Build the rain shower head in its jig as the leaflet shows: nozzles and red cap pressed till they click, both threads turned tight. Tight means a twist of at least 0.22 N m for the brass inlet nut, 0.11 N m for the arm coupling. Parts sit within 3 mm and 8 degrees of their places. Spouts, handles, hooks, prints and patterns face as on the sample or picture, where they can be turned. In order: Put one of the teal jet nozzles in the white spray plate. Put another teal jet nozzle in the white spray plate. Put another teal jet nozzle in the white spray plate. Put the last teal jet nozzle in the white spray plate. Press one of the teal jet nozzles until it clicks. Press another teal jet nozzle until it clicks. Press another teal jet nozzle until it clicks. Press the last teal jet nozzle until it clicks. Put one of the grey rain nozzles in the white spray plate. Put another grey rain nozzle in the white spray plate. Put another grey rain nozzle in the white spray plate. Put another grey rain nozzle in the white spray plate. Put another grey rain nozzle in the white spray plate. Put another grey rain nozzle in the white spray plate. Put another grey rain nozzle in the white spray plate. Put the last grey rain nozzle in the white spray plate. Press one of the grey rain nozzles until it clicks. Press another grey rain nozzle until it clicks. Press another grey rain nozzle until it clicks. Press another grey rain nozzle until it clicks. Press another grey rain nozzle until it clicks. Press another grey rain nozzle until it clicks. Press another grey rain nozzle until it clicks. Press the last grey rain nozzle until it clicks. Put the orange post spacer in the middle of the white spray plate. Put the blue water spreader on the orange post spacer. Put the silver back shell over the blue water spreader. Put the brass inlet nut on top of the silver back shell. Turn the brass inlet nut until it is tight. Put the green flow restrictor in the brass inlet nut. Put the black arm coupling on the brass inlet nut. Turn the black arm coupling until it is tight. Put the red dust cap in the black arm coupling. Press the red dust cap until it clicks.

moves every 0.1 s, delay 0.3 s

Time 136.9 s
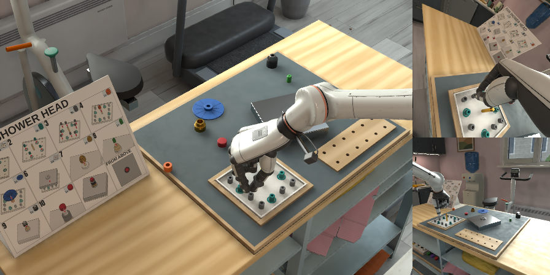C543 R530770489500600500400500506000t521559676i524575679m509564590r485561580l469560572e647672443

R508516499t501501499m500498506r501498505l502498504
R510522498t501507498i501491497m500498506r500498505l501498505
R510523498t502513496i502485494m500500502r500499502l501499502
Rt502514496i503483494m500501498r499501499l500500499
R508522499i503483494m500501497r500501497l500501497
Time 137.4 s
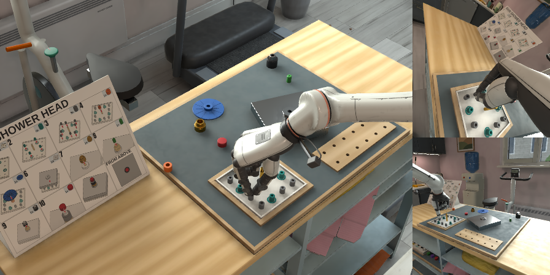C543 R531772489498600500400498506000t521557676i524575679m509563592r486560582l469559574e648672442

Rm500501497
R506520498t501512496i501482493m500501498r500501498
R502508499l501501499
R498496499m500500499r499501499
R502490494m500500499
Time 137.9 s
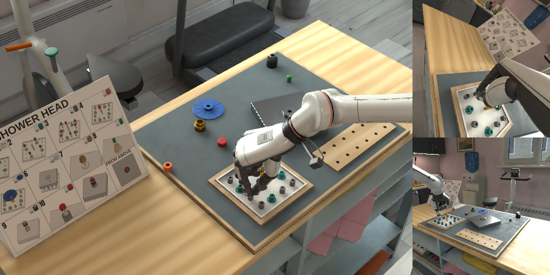C543 R531772489497600500400497506000t521561675i525576679m509564591r486560581l469559573e649672442

R508488488i503483494
R514494484r500500499
R516501485
R511505491
R504507497
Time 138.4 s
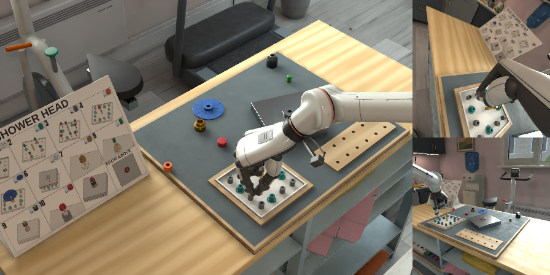C543 R533769485500600500400500506000t520560676i523575679m509564589r485561580l469560572e651673441

R503510500t502505498i502490497m500501497r500501497l499501498
R505513500t501500500i501496499m500500499r500501499l500500499
R508515499m500499503r500499502l501499502
R509520498t501501499m500498506r500498505l502498505
R509521499t501507498i501491497m500498506r500498505l501498505
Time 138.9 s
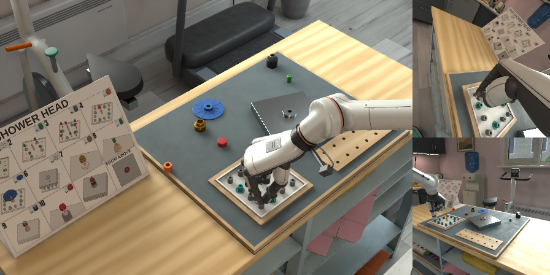C543 R537772482500600500400500506000t521559676i524575679m509565588r486561578l468560571e656673438

R508521499t502513495i503485494m500500502r500500502l501499502
Rt502513496i503483494m500501499r500501499l500501499
Rt502512496m500501497r500501497l500501497
R507518498i502482494m500501497
R502507499t502512496i502482493m500500497r499501498l501501498
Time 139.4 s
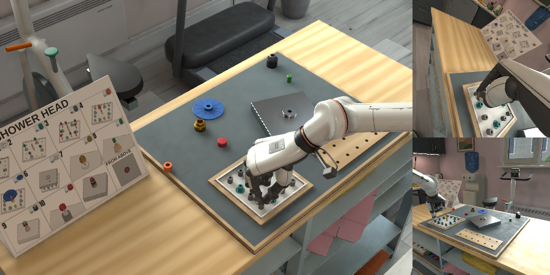C543 R538772482497600500400497506000t521560675i524576679m509563593r486560583l469558576e657673437

R499496500t501508497i501486495m500501497r499501497l500501498
R507491504t501500500i501494498m500501496r500501497l500501498
R518488509t501499500m500500501r500500501l500500501
R528492518i501497499m500498505r500499504l501498503
R530498525m500498507r500498505l501498505
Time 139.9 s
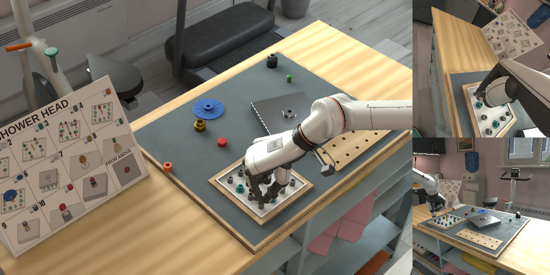C543 R538771482500600500400500506000t520560675i523575679m509564589r485561579l468560572e656673438

R524502525m500499505r500498504l501498504
R513503520m500500503r500499503
R505505512m500500502
R502507504l501500501
R503510500t500501499
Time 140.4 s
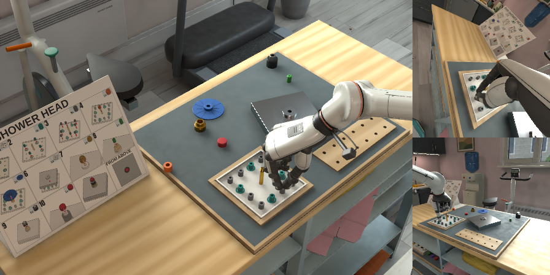C543 R550769492499600499400499506000t521557676i524575679m509563594r486559584l469557576e660674433

R505512500m500500501
R507516499
R509521499
R509521499
R508521499
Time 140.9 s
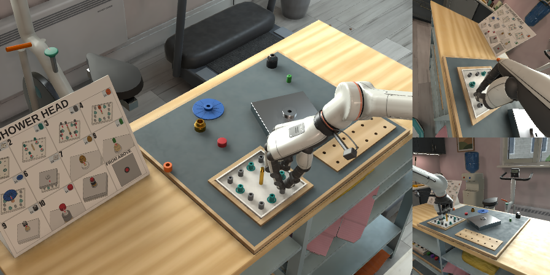C543 R551772494499600500400499506000t521557675i524575679m509563596r486559585l469557578e658673434

Rt501506498i501490497
Rt502512496i503484494m500500498r500500499l501501499
R507519499t502512496i503483494m500500496r500501497l501501497
R502508500t501504499i501491497m500500496r500501496
R499496501t500498501i500496499m500500496r500501496l500501497
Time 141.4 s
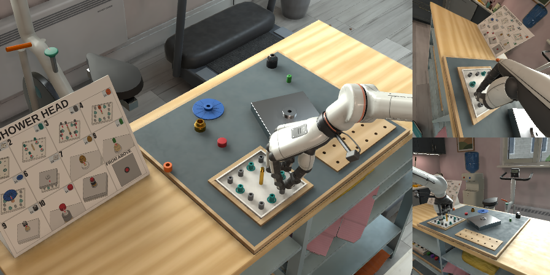C543 R552772494497600500400497506000t521559675i524576679m509563597r486559585l469557577e659673433

R504491505m500500499r500500499l500500499
R512489510m500500502r500500502l500500502
R516495514m500500504r500499503l501499503
R515501515r500499503
R509505510m500500502l501499502
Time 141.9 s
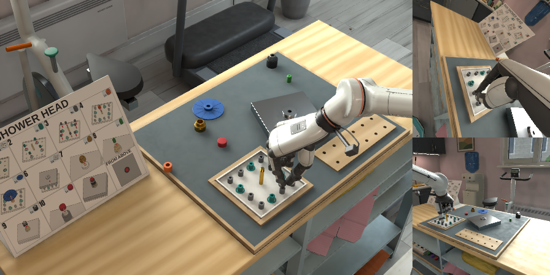C543 R553770496500600500400500506000t521558675i524575679m509563592r486560582l469558574e658674433

R504507503
R503510500m500500501
R504512499i500497499r499500501
R507515499
R509520499
